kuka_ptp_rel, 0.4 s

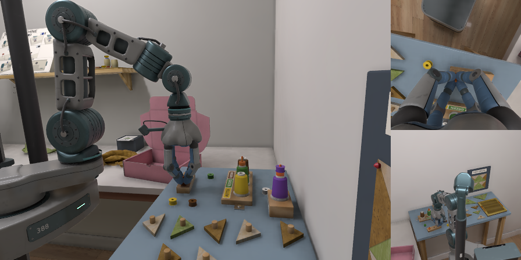R joints -54 36 -2 129 0 53 -50, 422 225 42, 0 0 -100, 37 93 0, 6, tips 0 -13 158, 12 0 158, 0 12 158, -12 0 158. Torso joints 522. Base. Camera 715 -367 301, -38 90 -20, 92 38 -5

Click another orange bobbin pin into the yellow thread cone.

PTP_REL {A1 0.23, A2 -0.22, A3 -1.68, A4 -1.49, A5 -0.02, A6 3.15, A7 0.01}
GRIP(0.0)
SET_thumb({thumb_x 0.0, thumb_y 3.8, thumb_z -2.0})
SET_index({index_x -6.6, index_y 0.0, index_z -3.5})
SET_middle({middle_x 0.0, middle_y -6.1, middle_z -3.5})
SET_ring({ring_x 5.7, ring_y 0.0, ring_z -3.4})
